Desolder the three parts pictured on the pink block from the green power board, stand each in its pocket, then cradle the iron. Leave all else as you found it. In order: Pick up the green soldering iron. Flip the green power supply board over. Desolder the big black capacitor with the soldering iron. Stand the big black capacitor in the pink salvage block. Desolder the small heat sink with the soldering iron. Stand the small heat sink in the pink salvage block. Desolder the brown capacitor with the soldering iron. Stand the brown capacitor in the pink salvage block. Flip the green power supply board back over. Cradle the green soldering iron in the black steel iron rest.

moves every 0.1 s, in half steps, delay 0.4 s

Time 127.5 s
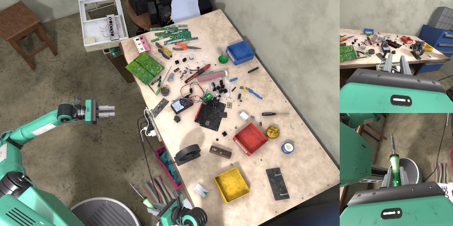C564 R485778278422558525558550565021e537785182 L439767383598514512512500401022e303800356

B497485506
B499492503
hold
hold
hold
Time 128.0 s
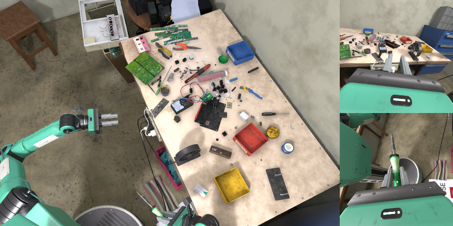C564 R494778270421558521555550567021e552785176 L443767373598514516517500401022e310800338

hold
hold
hold
hold
hold
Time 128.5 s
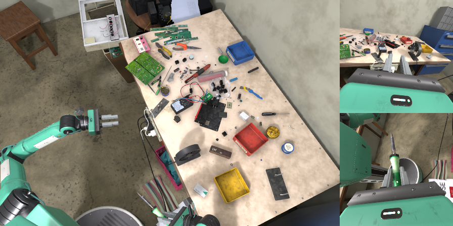C564 R494778270421558521555550567021e553785176 L443767373598514517517500401022e310800337

R528498505501504494500
R561498514504510489500
R588496521506514482500
R606496524506516479500
R614496528506516479500
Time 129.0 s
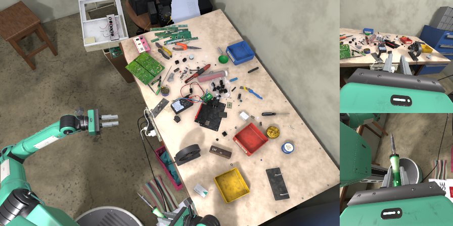C564 R496778271423559522556549567021e553785175 L443767373598514517517500401022e310800337

R617496528506518476500
R615496526506518476500
R615494526508518478500
R614494528508518478500
R615494526506518476500
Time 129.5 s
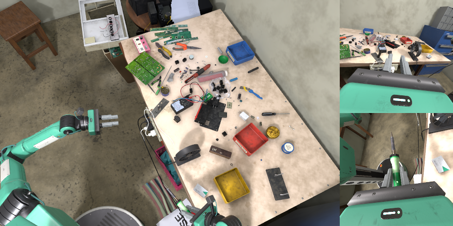C564 R525777278439570536573533560021e555778174 L443767373598514517517500401022e310800337

R615494526506518476500
R615494526506518476500
R614496528506518476500
R614498528506518476500
R607504528506518479500
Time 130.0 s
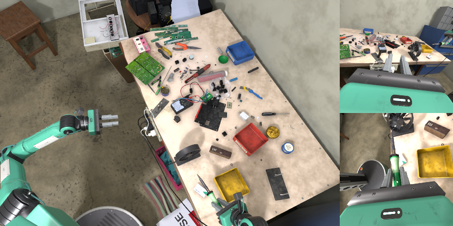C564 R554777285459578548586515549021e557776177 L443767373598514517517500401022e310800337

R595508527506516479500
R590510527506514479500
R585514528506514482500
R584516529506514482500
R582518530506512482500
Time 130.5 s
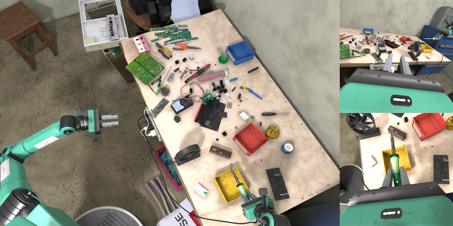C564 R585777292483580557594495535021e559774184 L443767373598514517517500401022e310800337

R581520529504514483500
R578520529504514483500
R564516525506510485500
R547512519504508489500
R523504509502504493500
